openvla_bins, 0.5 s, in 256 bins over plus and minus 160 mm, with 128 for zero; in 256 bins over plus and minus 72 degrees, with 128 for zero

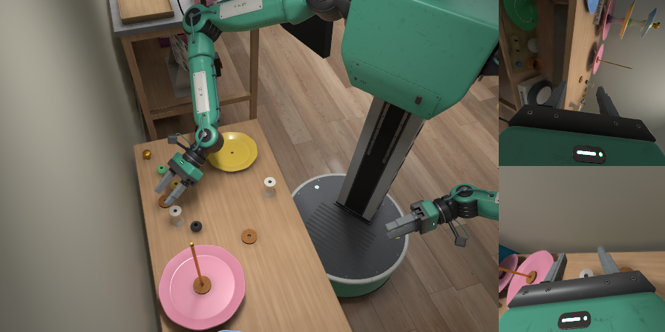R -246 84 1088, -63 78 -2, -56 -43 70, 62. L 390 179 1035, -90 41 14, -35 -48 -81, 60. Base. Camera 1051, 1 -61 -79

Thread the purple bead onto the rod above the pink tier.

139 55 208 156 160 151 144 128 128 128 128 128 128 139 128 128 128
